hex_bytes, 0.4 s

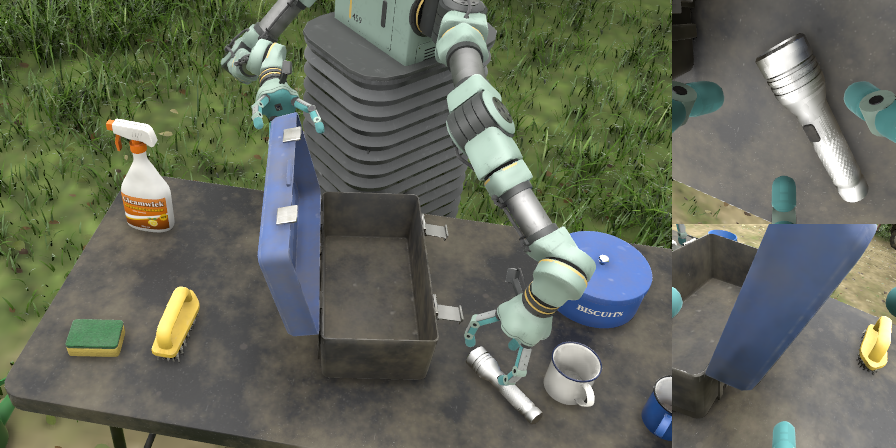R -64 875 1220, 21 22 -95, -95 29 -14, 132, tips 0 -74 147, 64 37 147, -64 37 147. L 338 1027 798, -25 97 5, 78 17 61, 83, tips 0 49 147, 43 -25 147, -43 -25 147. Camera 1109, 3 67 74, 100 -5 0

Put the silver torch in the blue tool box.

800806A1C7ED81A81847E8008A480173D78B8028C378B80271A82982E822533887A108007687F17658587EE8AB8617F0
